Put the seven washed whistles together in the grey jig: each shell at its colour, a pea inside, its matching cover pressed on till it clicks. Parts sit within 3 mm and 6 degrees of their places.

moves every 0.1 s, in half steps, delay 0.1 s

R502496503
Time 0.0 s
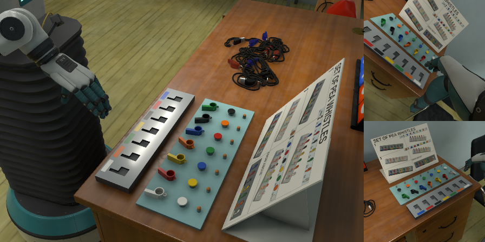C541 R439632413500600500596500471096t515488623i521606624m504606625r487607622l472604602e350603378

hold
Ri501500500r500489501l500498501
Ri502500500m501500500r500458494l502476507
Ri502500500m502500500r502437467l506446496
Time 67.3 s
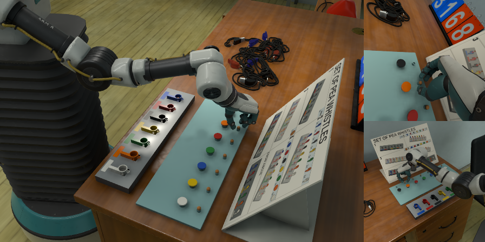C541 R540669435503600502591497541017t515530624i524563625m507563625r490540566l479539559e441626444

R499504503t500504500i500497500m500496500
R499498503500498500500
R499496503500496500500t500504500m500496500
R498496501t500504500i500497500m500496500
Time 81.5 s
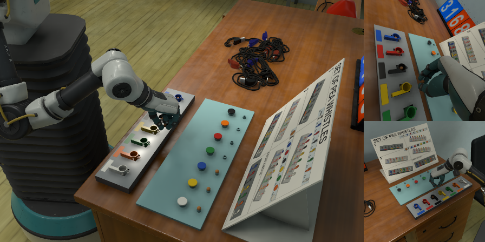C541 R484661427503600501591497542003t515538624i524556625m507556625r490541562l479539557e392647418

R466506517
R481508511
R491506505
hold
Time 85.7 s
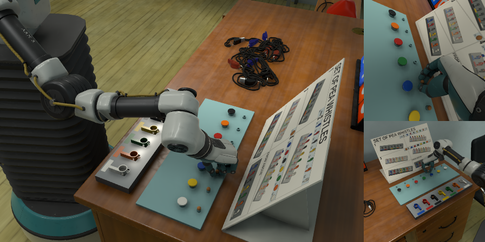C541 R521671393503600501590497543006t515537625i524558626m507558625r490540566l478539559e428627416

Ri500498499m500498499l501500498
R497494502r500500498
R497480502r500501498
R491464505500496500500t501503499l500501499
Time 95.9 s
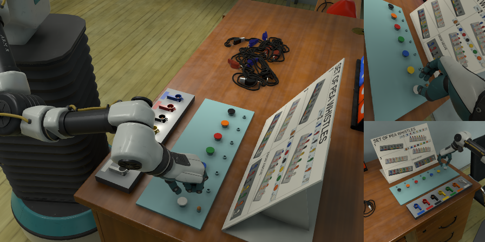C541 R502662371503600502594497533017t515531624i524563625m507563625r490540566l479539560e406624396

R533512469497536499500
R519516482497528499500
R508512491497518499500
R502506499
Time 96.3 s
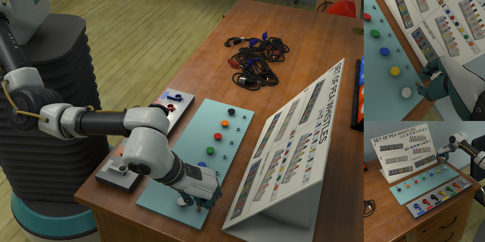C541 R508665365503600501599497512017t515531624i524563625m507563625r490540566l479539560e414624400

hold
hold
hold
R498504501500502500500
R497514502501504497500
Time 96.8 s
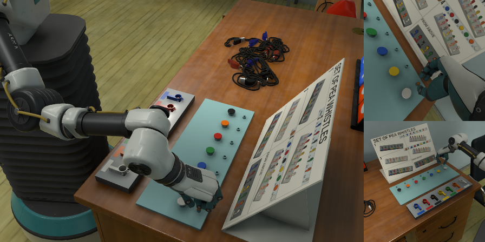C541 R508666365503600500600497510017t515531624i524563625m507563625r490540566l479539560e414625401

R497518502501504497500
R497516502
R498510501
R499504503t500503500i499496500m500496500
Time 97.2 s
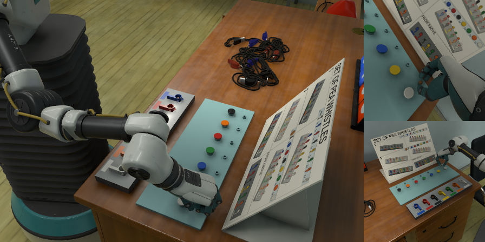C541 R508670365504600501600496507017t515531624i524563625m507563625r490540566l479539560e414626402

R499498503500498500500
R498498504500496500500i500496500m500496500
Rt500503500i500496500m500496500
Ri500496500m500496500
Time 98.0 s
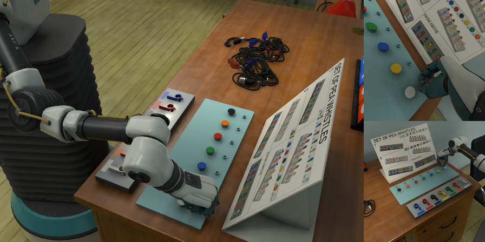C541 R508671365504600501600496509005t515536624i524556625m507556625r490540566l479539560e414626402

R483458510500480500500t500501500i500498500m499498500l500500498
R467456519500468500500r500500497
R452464528500460500500l500501498
R440476535500458500500t500502499i500498499
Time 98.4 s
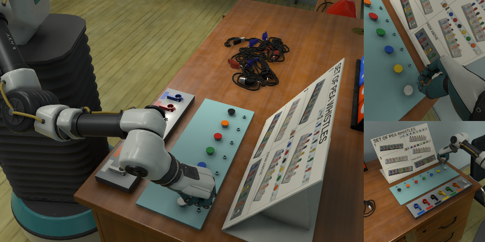C541 R505664367503600500598497521004t515536624i524555626m506555625r490540564l479539558e411624399

R433486537500456500500t500503499m500499499
R432494538503456501500
R433496539503458501500
R431498540501458502500
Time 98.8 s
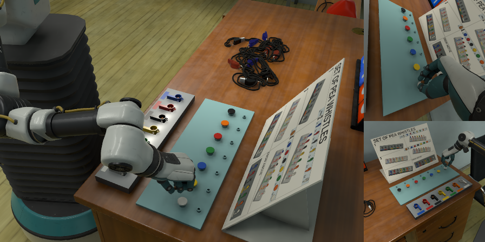C541 R493661373503600501587497549003t515537624i524554625m506554625r490540563l479540557e399622391

R431496540501458502500
R432496538503458501500
R432496538503458501500
R432498538500456500500
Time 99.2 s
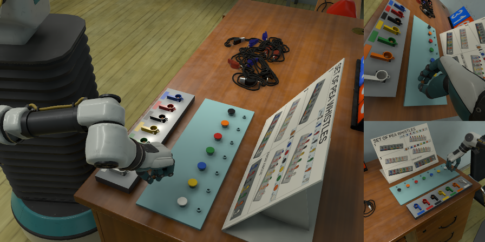C541 R480661381502600502569497572002t515537624i524554625m506555625r490540563l479540557e388616384

R433498537500456500500
R440498535501458502500
R446500531501460502500
R457502525503464501500
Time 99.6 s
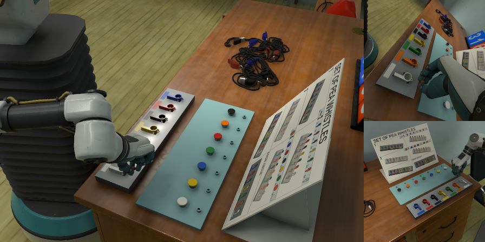C541 R467662388502600502545497589002t515537624i524554625m506555625r490540563l479540557e380607379

R471506517503474501500
R483506510500484500500
R491504505500492500500
hold
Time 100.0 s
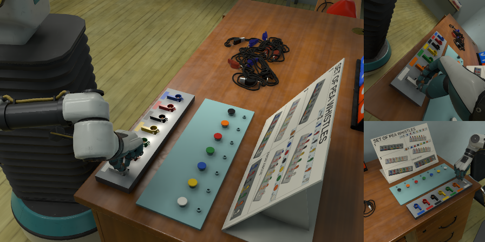C541 R461663392501600504527496596002t515537624i524554625m506555625r490540563l479540557e379606379

hold
hold
R499498503t500501500
R499500503t501500500i500499500m500499500
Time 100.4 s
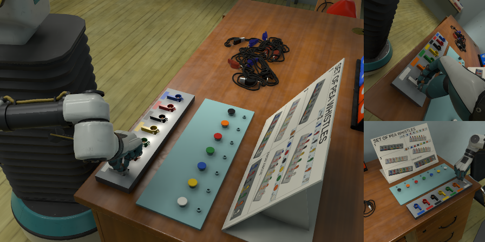C541 R460664392501600504526496597002t515537624i524554625m506555625r490540563l479540557e379607379

Rt500498500i500502500m500502500
Rt500496500i500505500m500505500
Rt500494500i501508500m500508500r500500501l500500501
R499494503t500494500i500508500m500507500r500500502
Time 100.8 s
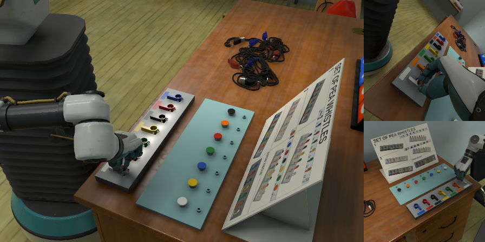C541 R460664392501600504526496597009t515534624i524557625m506558625r490540563l479540557e379607379

R509488504t500493500i500509500m500509500l500500502
R524480505500504500500i499507500r500500502
R549484509500512500500
R571490510500522500500l500499501
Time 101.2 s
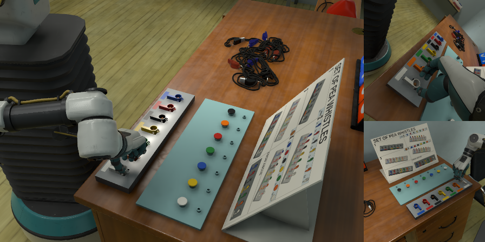C541 R464662392501600504528496596026t515527624i524567625m506567625r490540565l478540559e381609380

R596496514500528500500
R610496514499528498500
R618496517499528498500
R618496517500528500500
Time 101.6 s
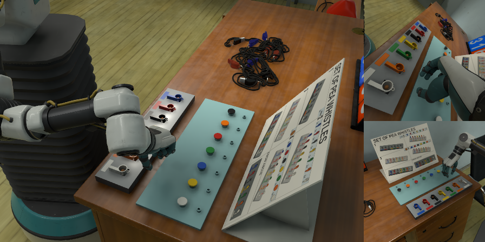C541 R483662394502600504544495589027t515526624i524568625m506568625r490540566l478539560e397623391

R611496516500530500500
R599498514499528498500
R575506510496528498500
R555512507496524498500
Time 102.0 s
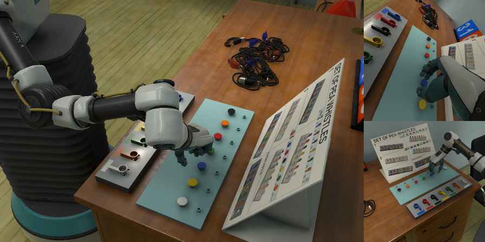C541 R505662397502600505561495579027t515526624i524568625m506568625r490540566l478539560e419626405

R533516504499520498500
R515514503499512498500
R503508501499506498500
R498502501
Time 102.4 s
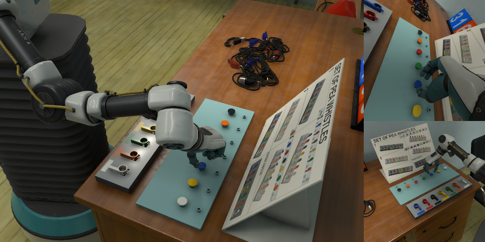C541 R511665398503600504570495572027t515526624i524568625m506568625r490540566l478539560e424626411

hold
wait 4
R496496500
hold
hold
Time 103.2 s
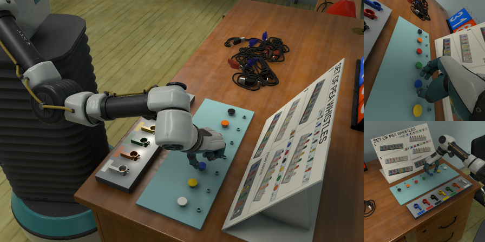C541 R511666397504600504570495571027t515526624i524568625m506568625r490540566l478539560e424627411

hold
R499504503500504500500
R500512504500506500500
R500516504
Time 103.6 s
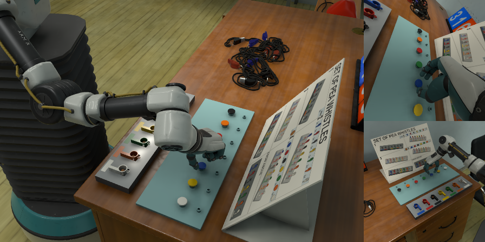C541 R511667397504600504571495570027t515526624i524568625m506568625r490540566l478539560e423627411

R499514503
R498510501
R497504502t500504500i500496500m500496500
R497500502500498500500
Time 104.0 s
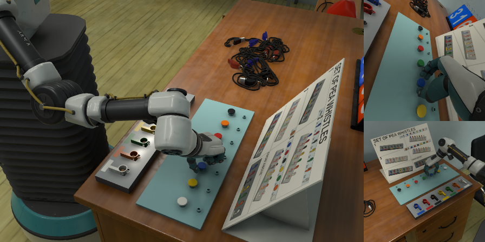C541 R512670397504600504572495569027t515526624i524568625m506568625r490540566l478539560e423628412

R498496504500496500500i500496500
Rt500503500i500496500m500496500
Rt500503500i500496500
R498496501t500499500i500501500m500499500
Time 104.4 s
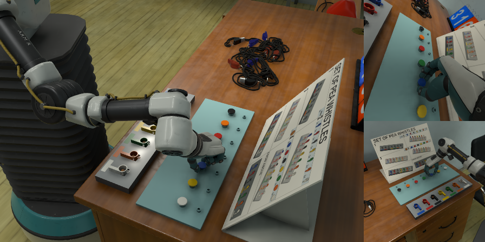C541 R511670398503600504571495571019t515529624i524564625m506563625r490540566l478539560e424627412

R498494501t500504499i500499500r500500499l501500499
R498480504r500500497l501501498
R496464509500498500500i499498499l501500497
R492456530500492500500i499497499m500498499r500500497
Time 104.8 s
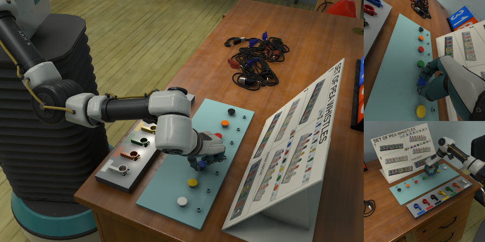C541 R511668398503600504570495571019t515530624i524564626m506564625r491540564l479539558e424627411

R484458556500488500500l500500498
R477470588500486500500r499501498
R475484607500486500500l500501499
R473494620500486500500
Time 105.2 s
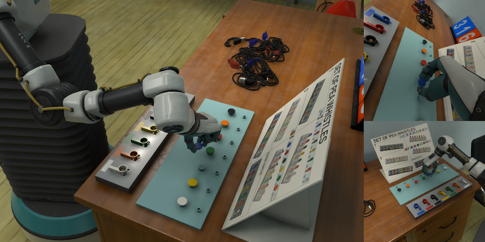C541 R508662410503600504565495576018t515530624i523563625m506563625r490541561l479540556e421631413

R471496621500486500500
R470498619500486500500
R472498618501486502500
R472496618501486502500
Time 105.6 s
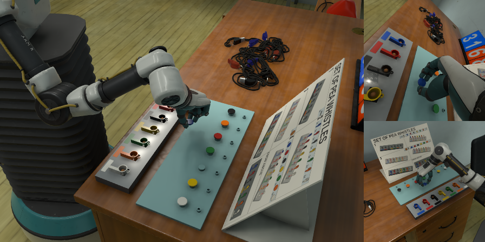C541 R503661434503600504557495582018t515530624i523563625m506563625r490541561l479540555e418640425

R472496616500486500500
R473496608500486500500
R477498599500486500500
R482500580500488500500
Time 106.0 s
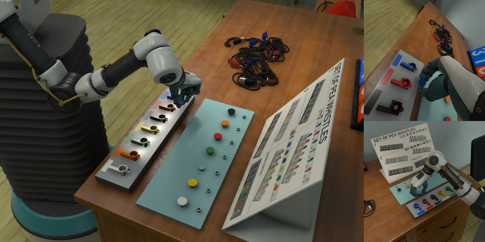C541 R498661457503600504549495587018t515530624i523563625m506563625r490541561l479540555e417646444

R484504560500488500500
R489508537501490502500
R495508519
R498506508500498500500
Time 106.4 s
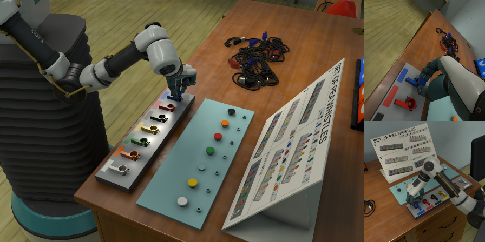C541 R495663467502600505542495591018t515530624i523563625m506563625r490541561l479540555e417647457

R499502505
hold
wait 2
R499498503
R500500504
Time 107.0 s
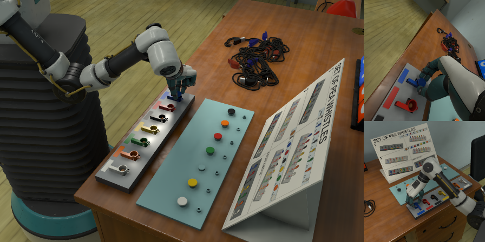C541 R495664468502600505542495591018t515530624i523563625m506563625r490541561l479540555e417648458

R500502504
R499502503
R498502501
R497502502i500499500m500499500
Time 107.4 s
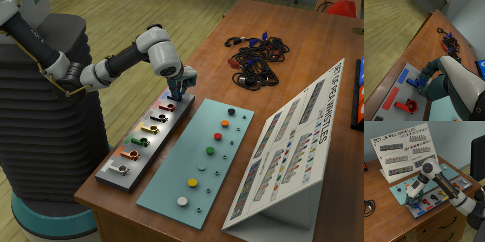C541 R496665468502600505542495591018t515530624i523563625m506563625r490541561l479540555e416648459

Rt500501500
R499496503t500499500i500501500m500501500
Rt500497500i500503500m500503500
R498492501t500497500m500504500
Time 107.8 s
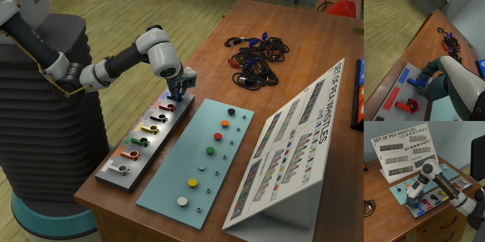C541 R495665468502600505542495591019t515529624i524564625m506563625r490541561l479540555e416648459

R497482502
R499470503t500498500i500502500r500500502l500500502
R505470513505500497500m500501500
R509480523510500497500r500500502
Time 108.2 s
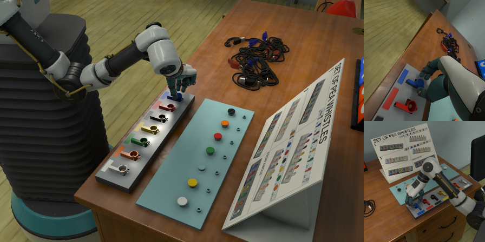C541 R495663468502600505542495591026t514526624i524567625m506567625r490541561l479540556e417647459

R508490525511500496500r500500502l500500502
R507496524509500495500r500500502
R504498514505500497500r500500502
R500498507l501499501
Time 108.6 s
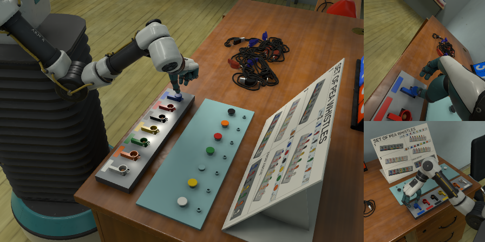C541 R497660473505599511541487590027t514526624i524568625m506568625r490541564l478540558e418647460

Rr500499501
hold
hold
R498504501502500499500
R498512501
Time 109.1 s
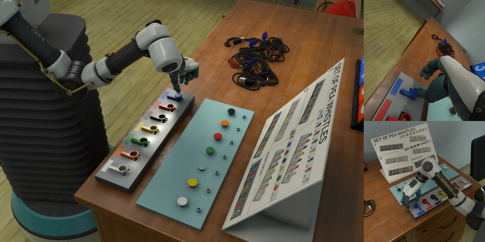C541 R498660474506599513541486590027t514526624i524568625m506568625r490540566l479539559e417647460

R498516501
R499514503
R499514503
R499516503t500499501
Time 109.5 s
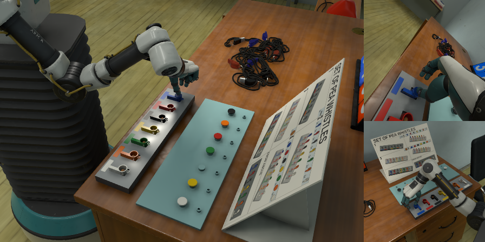C541 R498663474506599513541486590026t515526624i524568625m506568625r490540566l479539559e417647459

R499516503
Rt500498501
hold
hold
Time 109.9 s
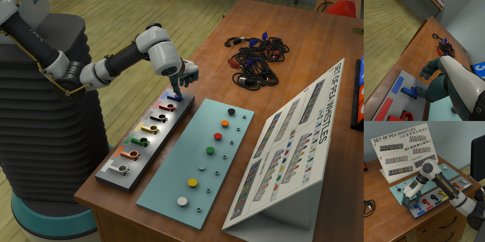C541 R498663473506599512541486590026t515527624i524568625m506568625r490540566l479539559e417647459

Rt499497501
R498508504
R498496504
R502488496
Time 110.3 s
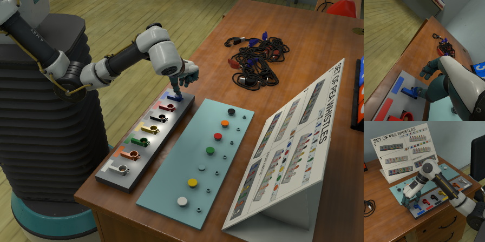C541 R498663473506599512541486590026t515526624i524568625m506568625r490540566l479539559e417647460

R511488482500504500500t500497501
R518492464498510501500t501500500
R526496450498514501500
R536496435498514501500t500502499
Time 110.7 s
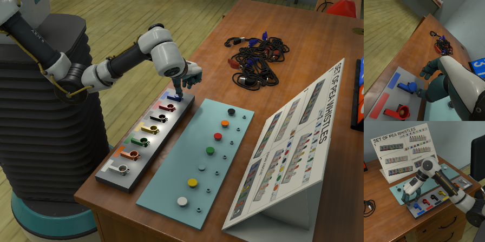C541 R501662468505599512545487588029t515524625i524568625m506568625r490540566l479539559e418647456

R542494425496514500500
R543496419496514500500
R545496418497516502500
R546496420497516502500
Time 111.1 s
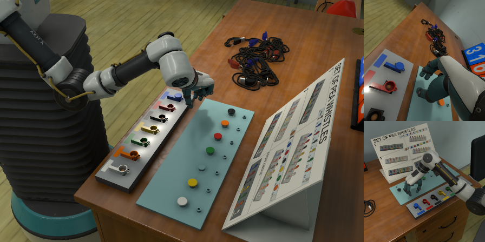C541 R509661453505599509554489584027t515525624i524568625m506568625r490540566l479539559e423643444

R544496421497516502500
R544496421496514500500
R543498422496514500500
R535502433496514500500
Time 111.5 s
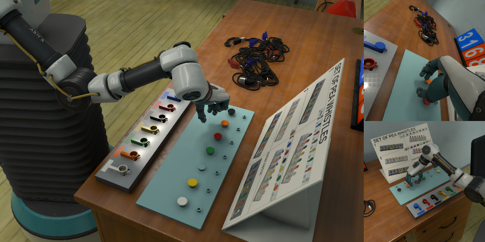C541 R519661436504600507563492578027t515525624i524568625m506568625r490540566l479539559e429635434

R526510450496514500500
R518514467496512500500
R509514483498508501500
R503510494498504501500
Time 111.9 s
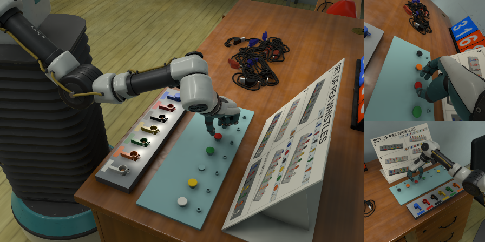C541 R524664426503600504569495572027t515525624i524568625m506568625r490540566l479539559e433630430

hold
hold
hold
R498506504499504498500
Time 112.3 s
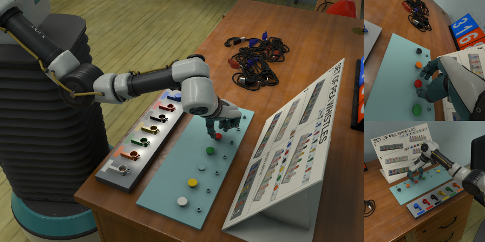C541 R524666426503600504570495571027t515525624i524568625m506568625r490540566l479539559e434629430

R498514504499506498500
R498520504
R499516503
R498512501
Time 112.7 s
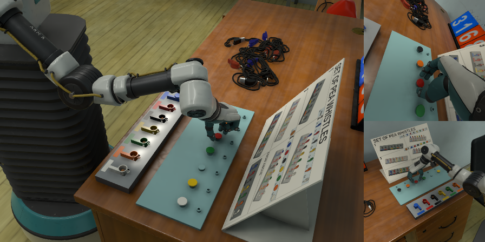C541 R524669426504600503572495569027t515525624i524568625m506568625r490540566l479539559e433631431

R498504501t500504500i500495500m500496500
R497500502500498500500
R498498504500496500500t500504500i500495500m500496500
R499496503t500504500i500495500m500496500
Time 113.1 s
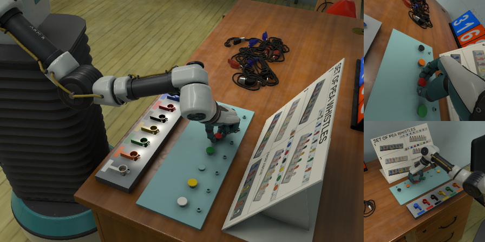C541 R524671426504600504571495570021t515529624i524564626m506564625r490540566l479539559e433631431

Rt500501500i500499500m501500500
Rt501503499i499498499m500499499r500500498l500500499
R497494502t501504499m500500499r500500497l500500498
R497480502499498498500t501506499i500496499m500497500l500500497
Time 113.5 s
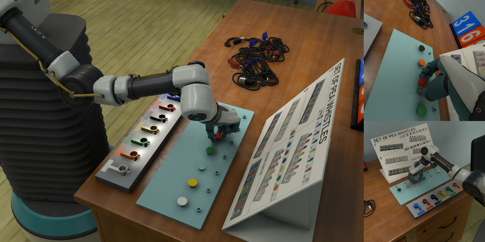C541 R524671426504600504571495571019t515529624i524563626m506563625r490540565l479539559e433631431

R491466505499496498500r500501498
R477456520500490500500t500505499r500501498l501501498
R457456537501486502500m500498499r500501498
R436468553500482500500
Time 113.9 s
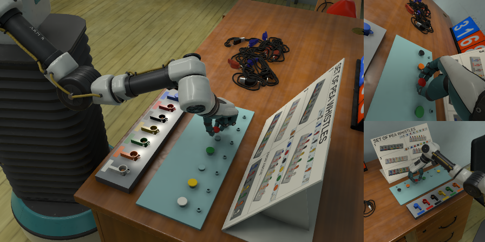C541 R522664428504600504567495574018t515530624i524562626m506563626r490541562l479540556e432631431

R421482567500480500500
R413494574501480502500
R413496576501482502500
R417498572501482502500
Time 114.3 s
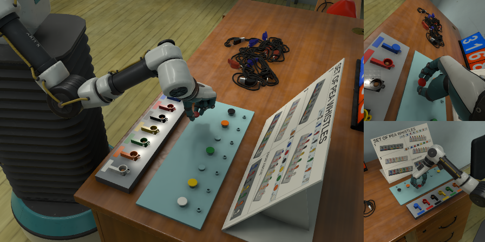C541 R506661441504600504557495582018t515530624i524562626m506563625r490541561l479540555e422640433

R423498566501480502500
R438502552501480502500
R454506541501484502500
R471508526501488502500
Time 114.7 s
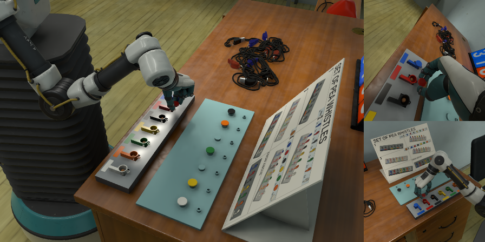C541 R492662453503600505546495589018t515530624i524562626m506563625r490541561l479540555e413648440

R483508515501492502500
R492506507
R496502505
hold
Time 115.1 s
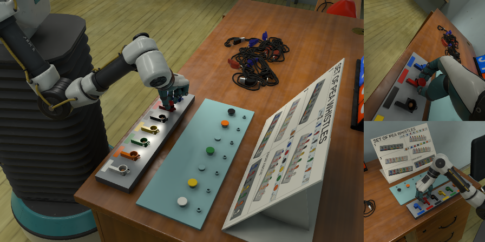C541 R489664455502600505542494591018t515530624i524562626m506563625r490541561l479540555e411649442

Rt502505499i499497499
hold
hold
R499500503
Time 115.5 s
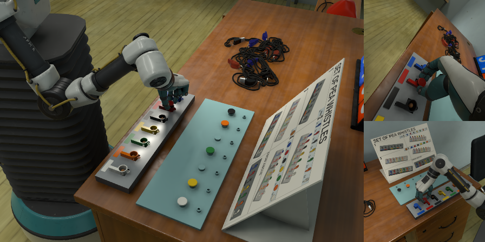C541 R489664455502600505542494591018t516529624i524562625m506562625r490541561l479540555e410649442

R501504502
R499504503
R499504503
R499504503
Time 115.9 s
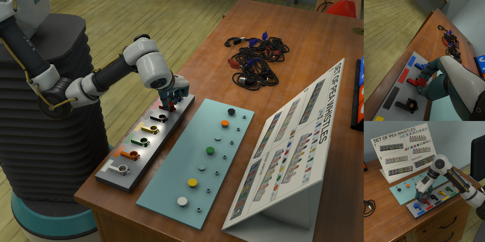C541 R490665455502600505542494591018t516529624i524563625m506562625r490541561l479540555e410650443

Rt500504499i499497500m500499500
Rt500501500i500499500
Rt500499500i500501500m500501500
R498496501t500497500i500503500m500503500
